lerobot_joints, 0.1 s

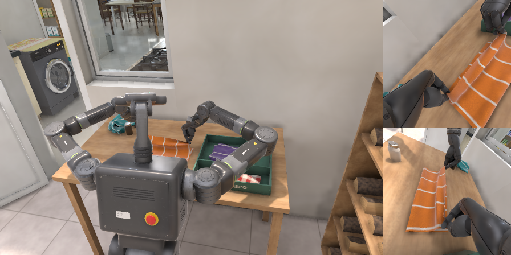R joints 113 40 -81 104 101 -67 6, 519 -60 821, -17 0 -99, 48 87 -8, 0, tips 9 52 119, 19 37 119, 7 45 63, -10 43 56, -22 42 51. L joints 119 57 -88 105 97 -71 25, 544 203 818, -26 -8 -96, -87 45 20, 0, tips 7 -49 122, 18 -47 124, 7 -46 64, -10 -43 56, -22 -42 51. Torso joints 91. Base. Camera -551 -347 1605, 82 21 -53, 20 -98 -6
{"right_j1.pos": 112.8, "right_j2.pos": 40.1, "right_j3.pos": -81.2, "right_j4.pos": 103.7, "right_j5.pos": 101.0, "right_j6.pos": -67.2, "right_j7.pos": 5.8, "right_grip.pos": 0, "right_thumb_x.pos": 8.6, "right_thumb_y.pos": 52.0, "right_thumb_z.pos": 119.0, "right_index_x.pos": 19.4, "right_index_y.pos": 36.8, "right_index_z.pos": 118.7, "right_middle_x.pos": 6.5, "right_middle_y.pos": 45.2, "right_middle_z.pos": 62.7, "right_ring_x.pos": -9.8, "right_ring_y.pos": 42.7, "right_ring_z.pos": 55.7, "right_little_x.pos": -21.9, "right_little_y.pos": 41.8, "right_little_z.pos": 50.9, "left_j1.pos": 118.6, "left_j2.pos": 57.2, "left_j3.pos": -87.7, "left_j4.pos": 104.8, "left_j5.pos": 96.9, "left_j6.pos": -71.3, "left_j7.pos": 25.4, "left_grip.pos": 0, "left_thumb_x.pos": 6.7, "left_thumb_y.pos": -49.1, "left_thumb_z.pos": 122.4, "left_index_x.pos": 18.1, "left_index_y.pos": -46.9, "left_index_z.pos": 124.1, "left_middle_x.pos": 6.6, "left_middle_y.pos": -45.7, "left_middle_z.pos": 63.8, "left_ring_x.pos": -10.0, "left_ring_y.pos": -43.1, "left_ring_z.pos": 55.7, "left_little_x.pos": -21.8, "left_little_y.pos": -42.1, "left_little_z.pos": 50.7, "t1.pos": 90.9, "forward.pos": 0.0, "left.pos": 0.0, "turn_left.pos": 0.0}

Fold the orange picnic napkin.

{"right_j1.pos": 115.5, "right_j2.pos": 40.7, "right_j3.pos": -79.9, "right_j4.pos": 106.3, "right_j5.pos": 101.7, "right_j6.pos": -68.9, "right_j7.pos": 8.0, "right_grip.pos": 0, "right_thumb_x.pos": 16.6, "right_thumb_y.pos": 57.7, "right_thumb_z.pos": 117.1, "right_index_x.pos": 20.2, "right_index_y.pos": 34.7, "right_index_z.pos": 117.5, "right_middle_x.pos": 6.5, "right_middle_y.pos": 44.7, "right_middle_z.pos": 63.2, "right_ring_x.pos": -9.9, "right_ring_y.pos": 42.9, "right_ring_z.pos": 55.3, "right_little_x.pos": -21.4, "right_little_y.pos": 41.5, "right_little_z.pos": 51.5, "left_j1.pos": 121.3, "left_j2.pos": 59.7, "left_j3.pos": -87.2, "left_j4.pos": 107.6, "left_j5.pos": 98.8, "left_j6.pos": -71.8, "left_j7.pos": 26.7, "left_grip.pos": 0, "left_thumb_x.pos": 16.4, "left_thumb_y.pos": -59.8, "left_thumb_z.pos": 119.2, "left_index_x.pos": 19.6, "left_index_y.pos": -35.0, "left_index_z.pos": 118.6, "left_middle_x.pos": 6.1, "left_middle_y.pos": -45.0, "left_middle_z.pos": 63.3, "left_ring_x.pos": -10.2, "left_ring_y.pos": -43.4, "left_ring_z.pos": 55.6, "left_little_x.pos": -21.4, "left_little_y.pos": -41.7, "left_little_z.pos": 51.3, "t1.pos": 91.4, "forward.pos": 0.2, "left.pos": 0.0, "turn_left.pos": 0.0}
